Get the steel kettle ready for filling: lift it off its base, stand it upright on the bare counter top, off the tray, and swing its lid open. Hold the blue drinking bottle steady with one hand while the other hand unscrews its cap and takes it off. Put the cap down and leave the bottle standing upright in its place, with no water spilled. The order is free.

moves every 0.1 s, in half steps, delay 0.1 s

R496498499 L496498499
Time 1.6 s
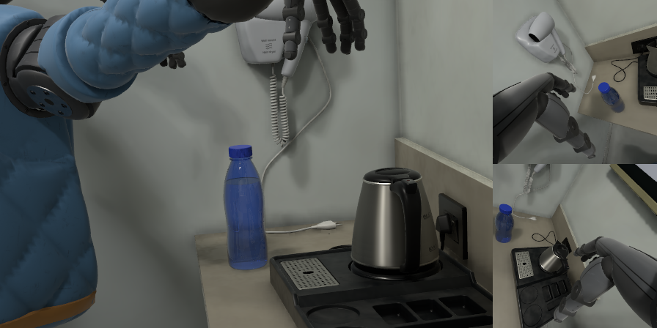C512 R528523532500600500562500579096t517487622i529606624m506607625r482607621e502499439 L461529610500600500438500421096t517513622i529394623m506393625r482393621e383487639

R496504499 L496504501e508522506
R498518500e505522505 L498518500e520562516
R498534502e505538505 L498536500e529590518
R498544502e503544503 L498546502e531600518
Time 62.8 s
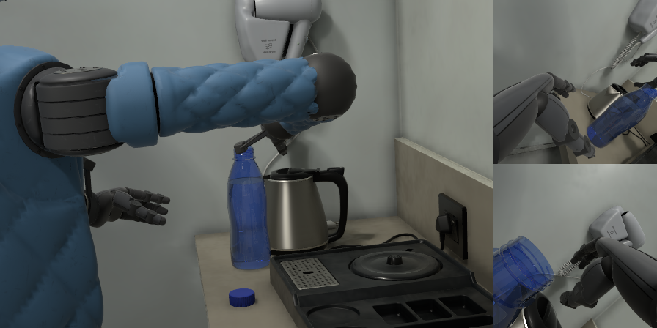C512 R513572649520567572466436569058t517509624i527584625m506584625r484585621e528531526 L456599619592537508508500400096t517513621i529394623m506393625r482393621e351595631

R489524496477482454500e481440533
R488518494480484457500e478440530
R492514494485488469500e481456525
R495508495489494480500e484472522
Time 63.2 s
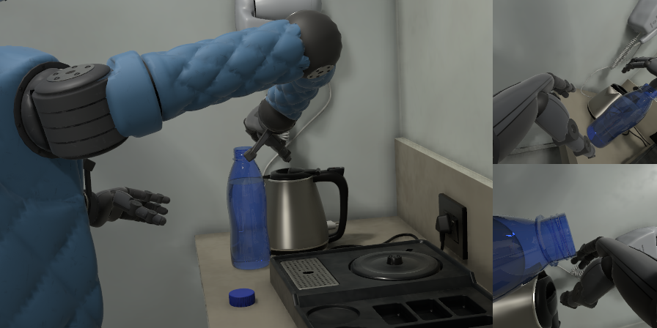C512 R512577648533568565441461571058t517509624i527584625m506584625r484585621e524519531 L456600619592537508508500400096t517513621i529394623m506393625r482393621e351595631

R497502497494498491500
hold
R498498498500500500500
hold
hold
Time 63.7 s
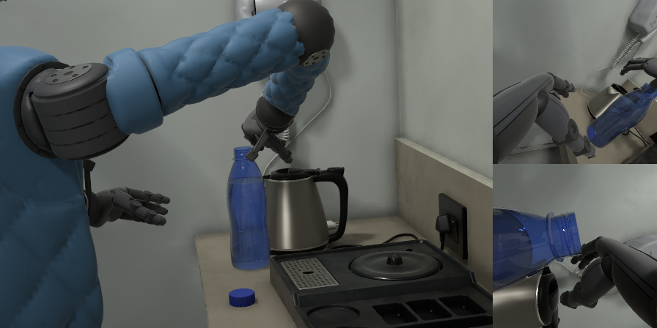C512 R512578648535569564439465571058t517509624i527584625m506584625r484585621e522517532 L456599619592537508508500400096t517513621i529394623m506393625r482393621e351595631

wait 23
Rt513507501i501509499m500503500
Rt541528495i503526495m500520501r499509500
Rt554551480i505543485m500544494r498526498
Rt540568462i505544478m500552485r496545487
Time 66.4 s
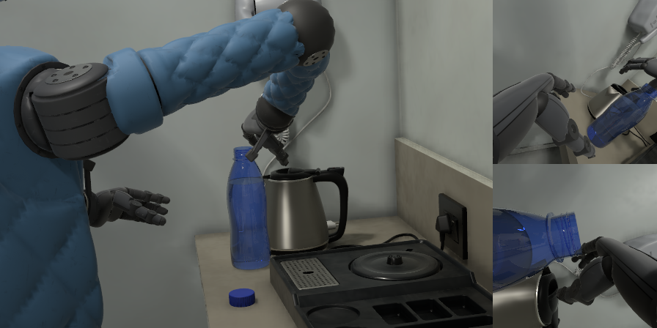C512 R512578648535569564439465571058t545524623i529601622m506597626r484590622e522517533 L456599619592537508508500400096t517513621i529394623m506393625r482393621e351595631

Rt499570455i503527483m500542481r495547478
Rt483547468i502513489m500523485r497531480
Rt485521486
Rt494502500i499495505m500496503r500503497
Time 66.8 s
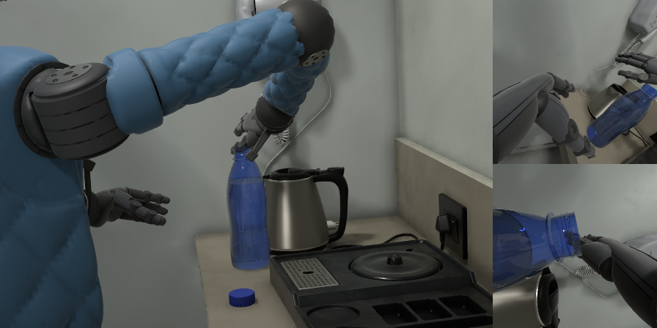C512 R512578648535569564439465571026t562600576i533638602m506647607r479641601e522517533 L456599619592537508508500400096t517513621i529394623m506393625r482393621e351595631

Rt498487509i496465523m500463518r502480514
Rt491474513i493432526m500415506r506435519
Rt480461510i492423514m500408470r508406487
Rt468455498i495447502m500438452r506424454
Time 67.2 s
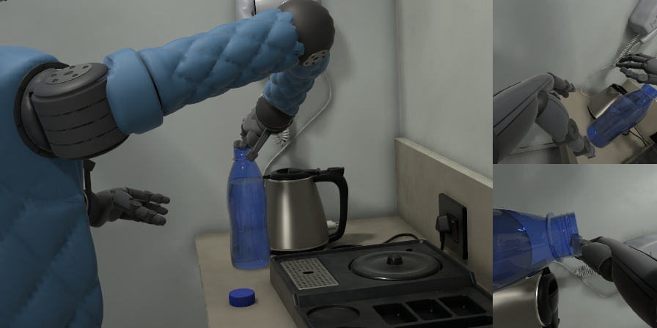C512 R512578648535569564439465571000t555585585i527590628m506584622r483597620e522517533 L456599619592537508508500400096t517513621i529394623m506393625r482393621e351595631

Rt474468495r502464450
Ri499492498
Rt490494495i500498500m500499495r500500493
Rt497499497i500497499r500500498
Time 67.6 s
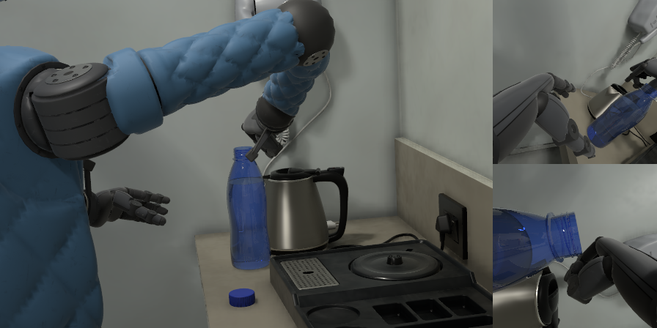C512 R512578648535569564439465571000t526546583i524552625m506544576r487540567e522517532 L456599619592537508508500400096t517513621i529394623m506393625r482393621e351595631

R500498498t498498499
R502510500500498500500t499499499i500496499
R506524501t499500499i500498499
R513534503500496500500
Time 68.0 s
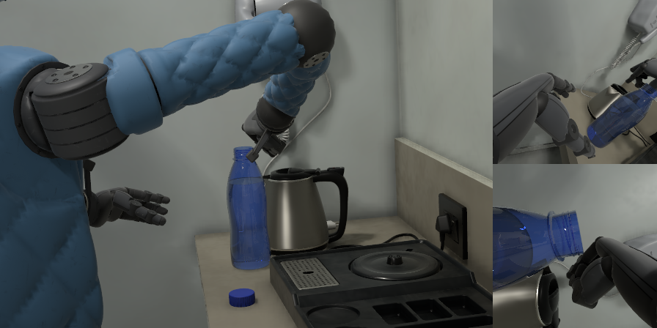C512 R513580648534569564438465571000t524543582i524548624m506543575r487540567e523520532 L456599619592537508508500400096t517513621i529394623m506393625r482393621e351595631

R513534505
R515532505500498498500
R513524505
R512516506
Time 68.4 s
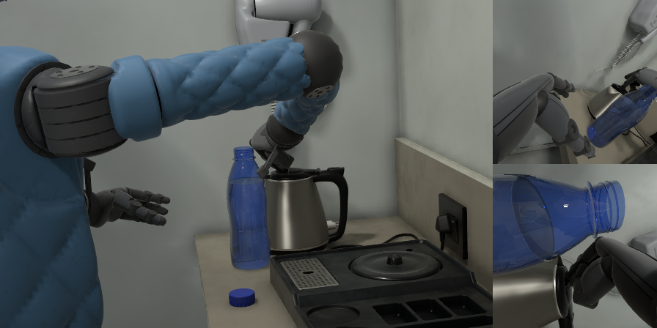C512 R516587649533569564436466569000t524544581i524547624m506543575r487540567e525531532 L456599619592537508508500400096t517513621i529394623m506393625r482393621e351595631

R511510504501500504500
R508498500502500510500
R507492496504500516500
R506484499504500526500i500503501
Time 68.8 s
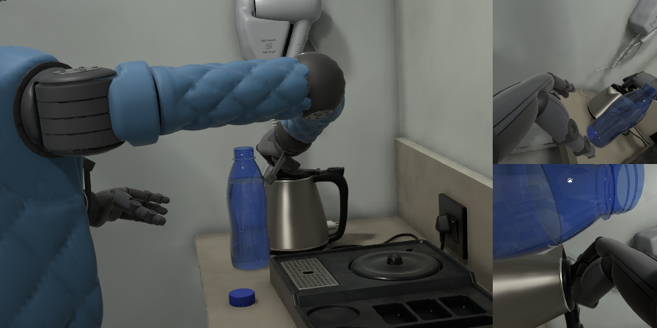C512 R518589650528570565439461569000t524544580i524548624m506543575r487540567e526539530 L456599619592537508508500400096t517513621i529394623m506393625r482393621e351595631

R508476498505500532500
R507470496506500538500
R511470495508500543500i500496499
R514472497509500547500
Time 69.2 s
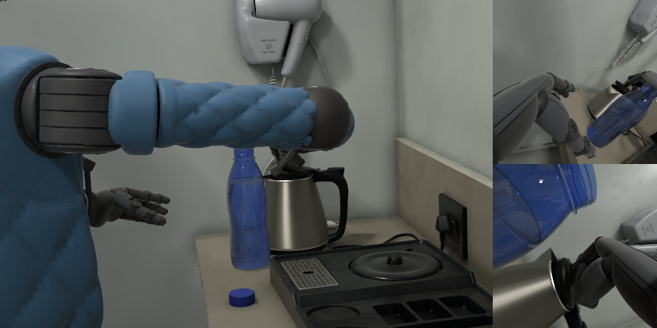C512 R520584650511573568451445567000t524544581i524550625m506543575r487540567e526552526 L456599619592537508508500400096t517513621i529394623m506393625r482393621e351595631

R518474496509500547500i500499500e482566502
R521474495508500545500i500496498e477562507
R523478495506500546500e474554514
R523480495506500546500e473546518
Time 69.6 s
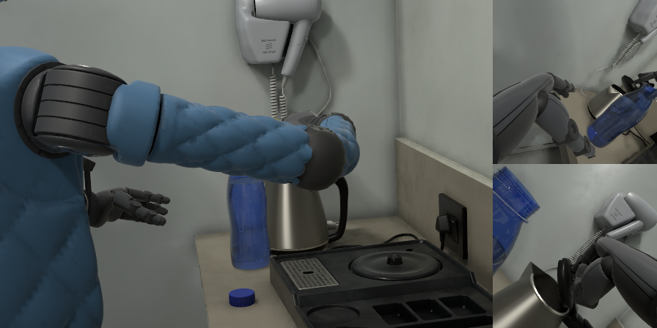C512 R524579650485568572474427564000t524544581i524548624m506543575r487540567e522564527 L456599619592537508508500400096t517513621i529394623m506393625r482393621e351595631

R525486494508500545500i500500501e472542523
R527488494508500545500e469536527
R527490494506500546500e470528529
R525490492505502542500e476518528
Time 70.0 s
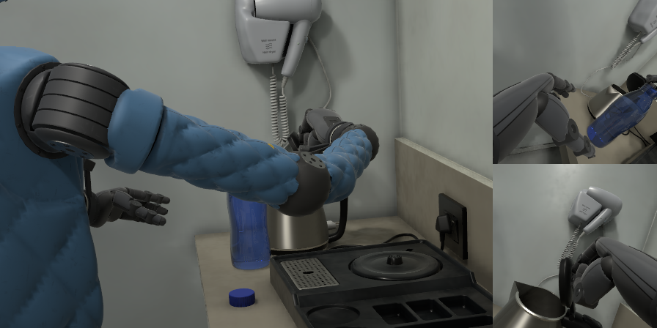C512 R530576648460553575505420559000t524544581i524549624m506543575r487540567e516572531 L456599619592537508508500400096t517513621i529394623m506393625r482393621e351595631

R524486490506502534500e482510520
R521474483504500520500i500498499e497500507
R518468478i500495498
R514468478i500499500
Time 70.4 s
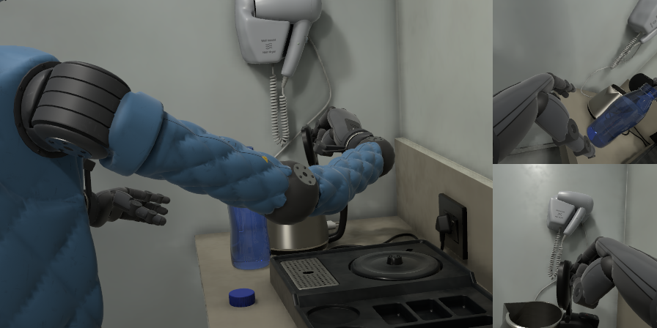C512 R535572646452543576519420557000t524544581i523547623m506543575r487540567e515573532 L456600619592537508508500400096t517513621i529394623m506393625r482393621e351595631

R509476484
R504486491500500500500i500499499
Ri500498499
Ri500501500
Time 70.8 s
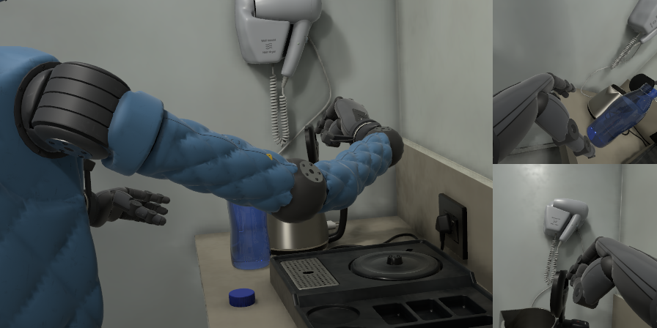C512 R537569643452543576519420557000t524544581i523545623m506543575r487540567e517572530 L456599619592537508508500400096t517513621i529394623m506393625r482393621e351595631

Ri500500501
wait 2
Ri500501501
hold
R498490490
R501480475
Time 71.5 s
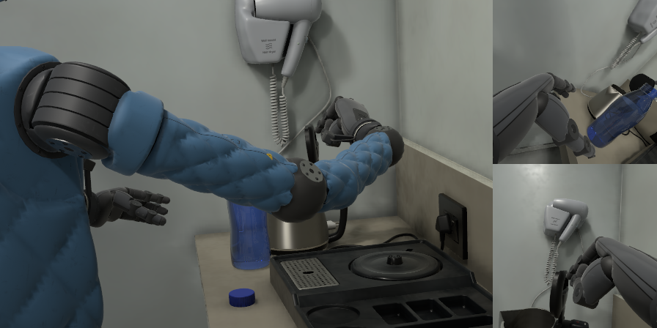C512 R537568643452543576519420557000t524544581i523547624m506543575r487540567e517572529 L456599619592537508508500400096t517513621i529394623m506393625r482393621e351595631

R503470458
R504462446
R503456442
R503456440
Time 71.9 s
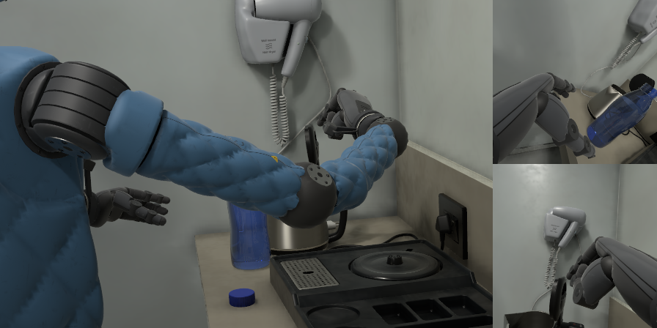C512 R538561632452544576519420557000t524544581i523547624m506543575r487540567e521572517 L456599619592537508508500400096t517513621i529394623m506393625r482393621e351595631

R505458441
R504460446
R502466456
R499474469
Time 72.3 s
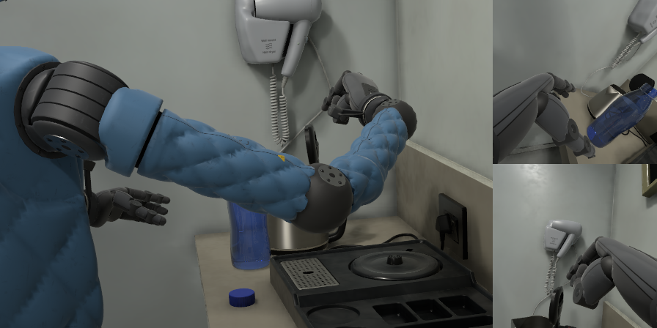C512 R539553622452544576519420557000t524544581i523547624m506543575r487540567e524570506 L457599619592537508508500400096t517513621i529394623m506393625r482393621e351595631

R498484484e506490488
hold
R498496498
hold
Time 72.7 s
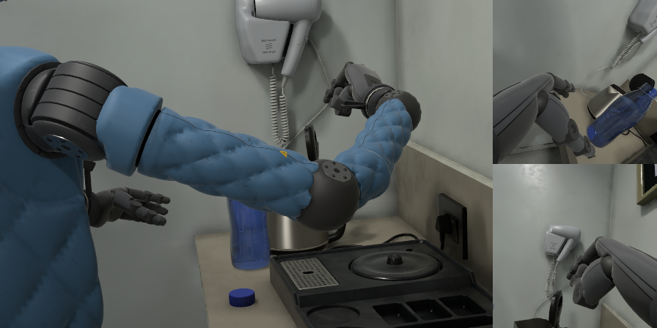C512 R540551619452543576519420557000t524544581i523547624m506543575r487540567e525569504 L457599619592537508508500400096t517513621i529394623m506393625r482393621e351595631

hold
Ri500501500
Rt500501507i501509503m500500504r500500501
Rt498492528i502525505m500503520r500499513
Rt495468542i504545503m500524542r500513540
Rt494450533i504544499m500555543r497544552
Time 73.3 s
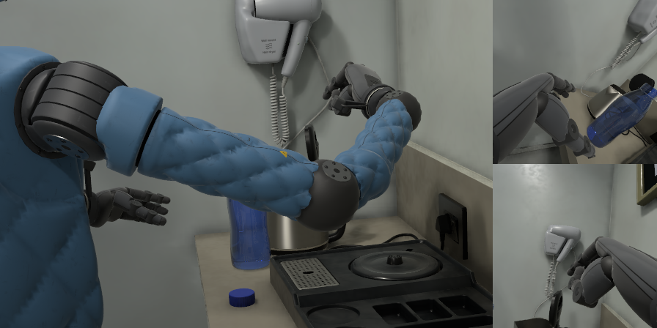C512 R540551619452543576519420557024t520527617i526580629m506555608r487543595e525569504 L457599619592537508508500400096t517513621i529394623m506393625r482393621e351595631

Rt496452514i503535495m500553528r495560539
Rt498472500m500536507r496549515
Rt499488498m500518500r498527500
Rt500495499r499513498
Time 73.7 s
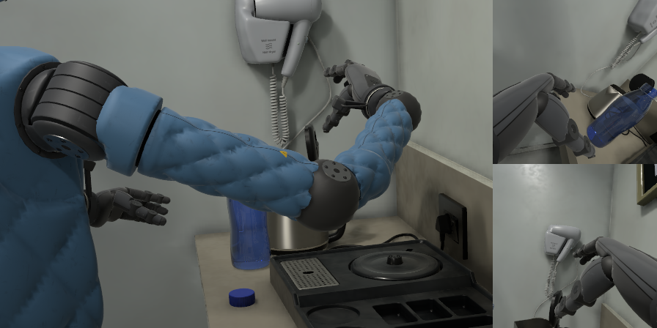C512 R540551619452543576519420557096t517488622i529604624m506604625r482602622e525569504 L457599619592537508508500400096t517513621i529394623m506393625r482393621e351595631

hold
hold
hold
hold
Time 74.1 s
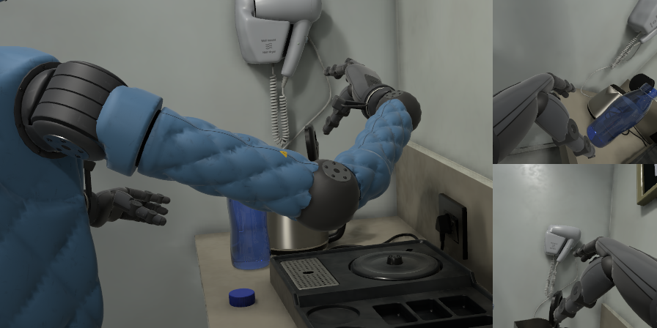C512 R540551619452543576519420557096t517487622i529604624m506607625r482607621e525569504 L457599619592537508508500400096t517513621i529394623m506393625r482393621e351595631

hold
hold
hold
hold
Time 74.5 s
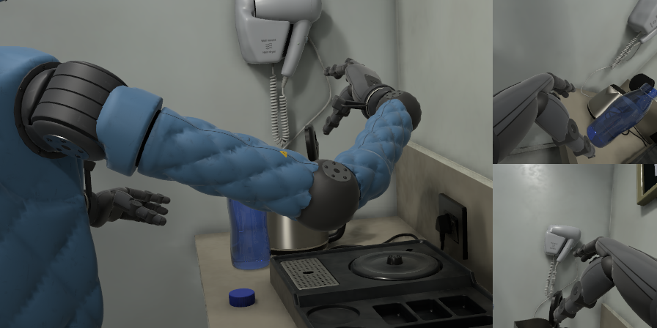C512 R540551619452543576519420557096t517487622i529604624m506607625r482607621e525569504 L457599619592537508508500400096t517513621i529394623m506393625r482393621e351595631

hold
hold
hold
hold
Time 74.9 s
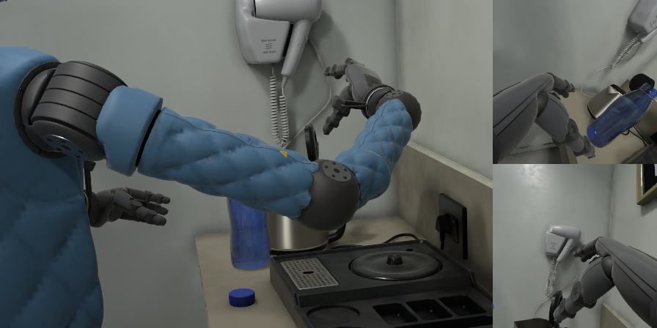C512 R540551619452543576519420557096t517487622i529604624m506607625r482607621e525569504 L457599619592537508508500400096t517513621i529394623m506393625r482393621e351595631

done
